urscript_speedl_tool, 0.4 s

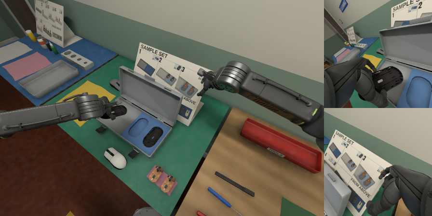R 158 433 439, -35 93 13, 35 0 94, 42, tips 13 2 100, 13 77 100, 5 37 62, -8 34 55, -18 33 50. L -212 515 380, 21 97 10, 45 0 -89, 34, tips 12 -7 95, 13 -70 94, 5 -38 53, -8 -36 47, -18 -35 43. Base. Head 0 52. Camera 682, 0 79 61, 100 0 0

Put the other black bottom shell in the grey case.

speedl(in_tool([0.000, 0.000, 0.000, 0.00, 0.00, 0.00]), a=5) # right
rq_move(122) # right
set_thumb([0.000, 0.000, 0.000]) # right
set_index([0.000, 0.000, 0.000]) # right
set_middle([0.000, 0.000, 0.000]) # right
set_ring([0.000, 0.000, 0.000]) # right
set_little([0.000, 0.000, 0.000]) # right
speedl(in_tool([0.101, 0.062, 0.153, 0.17, 0.15, -0.66]), a=5) # left
rq_move(195) # left
set_thumb([0.000, 0.000, 0.000]) # left
set_index([0.000, 0.000, 0.000]) # left
set_middle([0.000, 0.000, 0.000]) # left
set_ring([0.000, 0.000, 0.000]) # left
set_little([0.000, 0.000, 0.000]) # left
set_base([0.000, 0.000, 0.000])
set_head([0.00, 0.00])
